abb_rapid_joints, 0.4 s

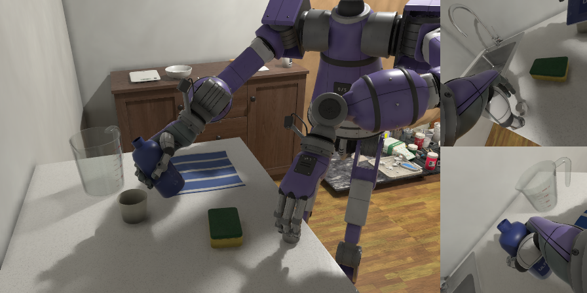R joints 71 28 -39 88 7 -82 152, 700 -230 128, 86 27 -42, 6 -89 -45, 18, tips 14 27 122, 20 63 123, 4 58 124, -12 69 121. L joints 111 27 -103 90 53 -61 72, 600 46 51, 0 0 -100, -100 9 0, 57, tips 15 -11 124, 21 -83 125, 4 -83 125, -12 -83 122. Torso joints 467. Camera 1200 234 522, -77 -45 -44, -50 87 -3
T_ROB_R: MoveAbsJ [70.9,28.3,-39.1,88.0,7.1,-81.6,151.5], vmax, fine, tool0;
T_ROB_R: g_MoveTo 17.9;
T_ROB_R: Set_thumb [14.2,27.4,121.9];
T_ROB_R: Set_index [19.6,63.0,122.5];
T_ROB_R: Set_middle [4.0,57.6,124.3];
T_ROB_R: Set_ring [-12.0,69.0,121.0];
T_ROB_L: MoveAbsJ [110.5,26.6,-102.7,89.6,52.9,-60.6,71.8], vmax, fine, tool0;
T_ROB_L: g_MoveTo 57.0;
T_ROB_L: Set_thumb [14.9,-10.8,124.4];
T_ROB_L: Set_index [21.0,-82.7,125.2];
T_ROB_L: Set_middle [4.2,-82.7,125.2];
T_ROB_L: Set_ring [-12.4,-83.3,121.8];
Set_torso [467.0];

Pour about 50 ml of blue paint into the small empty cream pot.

T_ROB_R: MoveAbsJ [69.8,26.6,-33.0,83.6,19.4,-81.6,150.7], vmax, fine, tool0;
T_ROB_R: g_MoveTo 3.3;
T_ROB_R: Set_thumb [19.7,64.0,107.2];
T_ROB_R: Set_index [19.7,44.9,117.2];
T_ROB_R: Set_middle [4.9,46.7,119.3];
T_ROB_R: Set_ring [-11.7,65.0,119.9];
T_ROB_L: MoveAbsJ [117.8,34.1,-100.8,91.0,62.8,-61.6,61.4], vmax, fine, tool0;
T_ROB_L: g_MoveTo 57.5;
T_ROB_L: Set_thumb [15.0,-10.8,124.4];
T_ROB_L: Set_index [21.0,-82.9,125.2];
T_ROB_L: Set_middle [4.1,-83.2,124.9];
T_ROB_L: Set_ring [-12.4,-83.5,121.9];
